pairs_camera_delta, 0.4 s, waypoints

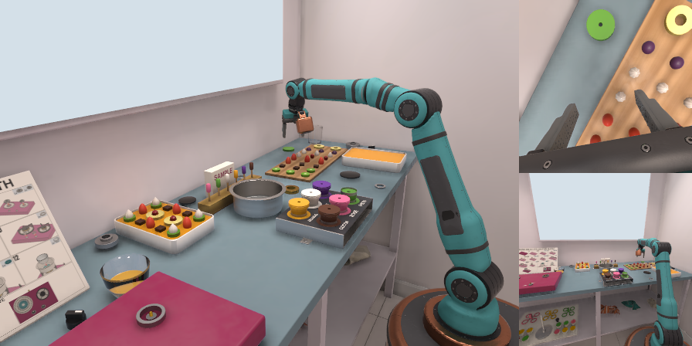R 160 -182 1712, -3 83 56, 98 -8 17, 80. Base. Camera 524, -2 -94 -33

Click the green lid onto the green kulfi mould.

position x=-7 y=+22 z=+158 rotation rx=-0.8 ry=+2.7 rz=+0.9 | base forward=+0 left=+0 turn_left=+0.0
